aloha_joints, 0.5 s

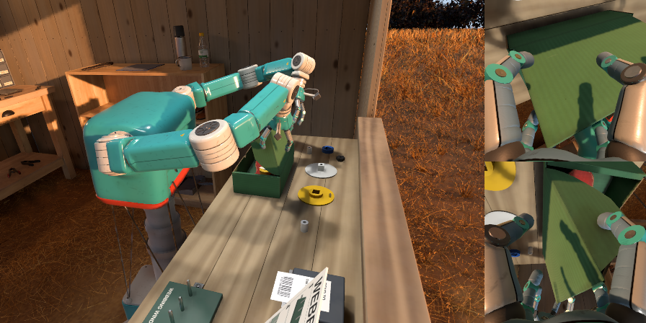R joints 100 39 -64 81 117 -83 -70, 475 -9 1007, -13 44 -89, -69 60 40, 95, tips 0 -54 123, 55 0 123, 0 54 123, -53 0 123. L joints 95 54 -64 73 -57 100 -16, 504 186 1008, -25 -37 -89, 49 -84 21, 96, tips 0 54 123, 54 0 123, 0 -56 123, -54 0 124. Torso joints 324. Base. Camera 540 -960 1401, -17 88 -45, 98 17 -5
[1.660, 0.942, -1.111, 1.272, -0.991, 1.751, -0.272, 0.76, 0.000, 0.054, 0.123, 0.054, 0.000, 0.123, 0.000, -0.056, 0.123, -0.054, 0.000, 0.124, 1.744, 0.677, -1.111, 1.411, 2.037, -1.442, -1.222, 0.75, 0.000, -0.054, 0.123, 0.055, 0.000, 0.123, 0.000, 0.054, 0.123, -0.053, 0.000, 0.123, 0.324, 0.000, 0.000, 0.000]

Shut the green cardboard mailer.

[1.581, 1.081, -1.088, 1.702, -1.116, 1.591, -0.291, 0.64, 0.000, 0.054, 0.123, 0.054, 0.000, 0.123, 0.000, -0.045, 0.124, -0.051, 0.000, 0.123, 1.774, 0.667, -1.182, 1.668, 1.889, -1.380, -1.193, 0.72, 0.000, -0.053, 0.123, 0.047, 0.000, 0.123, 0.000, 0.050, 0.123, -0.053, 0.000, 0.123, 0.323, 0.000, 0.000, 0.000]
